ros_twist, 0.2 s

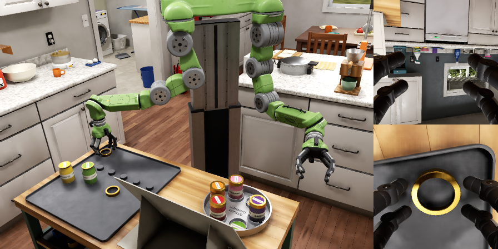R 34 -601 28, 0 1 -100, -65 76 1, 60, tips 18 -38 146, 18 38 146, -18 39 146, -18 -38 146. L 618 189 163, 85 -41 -34, 43 90 0, 68, tips 18 42 146, 18 -42 147, -18 -41 146, -18 42 146. Base. Camera 1492 -384 883, -88 12 -46, 16 99 -5

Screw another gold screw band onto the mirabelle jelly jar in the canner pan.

right_twist: {linear: {x: 0.001, y: 0.003, z: -0.032}, angular: {x: 0.00, y: 0.00, z: 0.00}}
right_gripper: {position: 0.060}
right_thumb: {thumb_x: 0.000, thumb_y: 0.000, thumb_z: 0.000}
right_index: {index_x: 0.000, index_y: 0.000, index_z: 0.000}
right_middle: {middle_x: 0.000, middle_y: 0.000, middle_z: 0.000}
right_ring: {ring_x: 0.000, ring_y: 0.000, ring_z: 0.000}
left_twist: {linear: {x: 0.000, y: -0.002, z: 0.000}, angular: {x: 0.00, y: 0.00, z: 0.00}}
left_gripper: {position: 0.068}
left_thumb: {thumb_x: 0.000, thumb_y: 0.000, thumb_z: 0.000}
left_index: {index_x: 0.000, index_y: 0.000, index_z: 0.000}
left_middle: {middle_x: 0.000, middle_y: 0.000, middle_z: 0.000}
left_ring: {ring_x: 0.000, ring_y: 0.000, ring_z: 0.000}
cmd_vel: {linear: {x: 0.000, y: 0.000}, angular: {z: 0.00}}
